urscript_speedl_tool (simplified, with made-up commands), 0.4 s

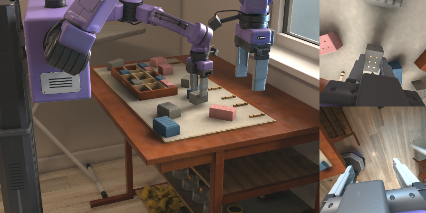R 207 362 1070, 0 100 0, 22 0 -98, 94. L 139 613 1667, 0 100 0, -60 0 80, 38. Base. Camera 679, 0 37 93, 100 1 0

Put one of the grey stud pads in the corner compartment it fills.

right: speedl(in_tool([0.000, 0.000, 0.000, 0.00, 0.00, 0.00]), a=5)
right: rq_move(0)
left: speedl(in_tool([0.012, 0.194, -0.084, 0.01, -0.01, -0.55]), a=5)
left: rq_move(177)
set_base([0.000, 0.000, 0.000])
